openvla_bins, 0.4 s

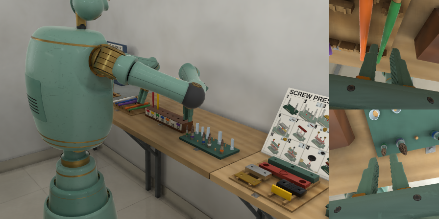R 106 39 1536, -1 94 33, 62 26 -74, 19. L -133 -48 1892, -30 95 8, 62 26 -74, 21. Base. Camera 647, 1 -94 -33

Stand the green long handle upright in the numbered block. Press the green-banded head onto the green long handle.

128 148 135 128 128 128 45 128 140 133 128 128 128 48 128 128 128
